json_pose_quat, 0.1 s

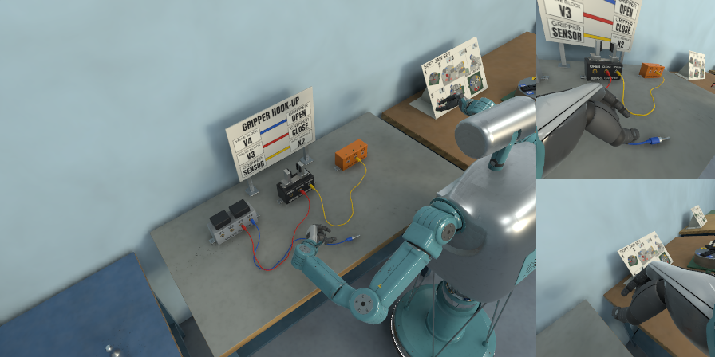R 520 -369 231, 74 35 -57, 42 -91 0, 15, tips 15 26 124, 15 68 126, 6 43 74. L 382 366 66, -16 -78 -60, -98 18 2, 15, tips 15 -25 125, 16 -68 125, 6 -44 74. Base. Camera -293 901 1301, 63 -30 -72, -54 -83 -14
{"right": {"position": [0.520, -0.369, 0.231], "rotation": [0.099, -0.866, -0.192, -0.450], "gripper": 0.015, "thumb": [0.015, 0.026, 0.124], "index": [0.015, 0.068, 0.126], "middle": [0.006, 0.043, 0.074]}, "left": {"position": [0.382, 0.366, 0.066], "rotation": [0.349, 0.574, -0.686, 0.279], "gripper": 0.015, "thumb": [0.015, -0.025, 0.125], "index": [0.016, -0.068, 0.125], "middle": [0.006, -0.044, 0.074]}, "base": [0.000, 0.000, 0.000]}

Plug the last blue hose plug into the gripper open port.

{"right": {"index": [0.015, 0.068, 0.125], "middle": [0.006, 0.044, 0.074]}, "left": {"position": [0.372, 0.367, 0.058], "rotation": [0.368, 0.539, -0.704, 0.279], "gripper": 0.016, "index": [0.016, -0.067, 0.125]}}
